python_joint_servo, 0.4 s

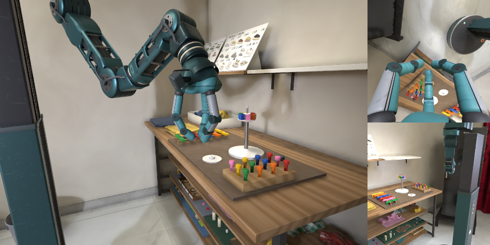R joints 67 37 87 -13 -85 -164, 269 -504 275, 0 0 -100, -6 100 0, 17, tips 0 -21 151, 13 8 150, -13 8 150. Torso joints 787. Base. Camera 23 -881 401, 47 85 -21, 87 -49 -3
arm.servo_j([1.168, 0.645, 1.514, -0.220, -1.492, -2.855])
arm.gripper.move(0.017)
arm.move_thumb(0.000, -0.021, 0.151)
arm.move_index(0.013, 0.008, 0.150)
arm.move_middle(-0.013, 0.008, 0.150)
torso.move(0.787)
base.move(0.000, 0.000, 0.000)

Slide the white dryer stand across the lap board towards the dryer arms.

arm.servo_j([1.168, 0.642, 1.509, -0.219, -1.486, -2.854])
arm.gripper.move(0.026)
arm.move_thumb(0.000, -0.021, 0.153)
arm.move_index(0.019, 0.011, 0.152)
arm.move_middle(-0.019, 0.011, 0.152)
torso.move(0.830)
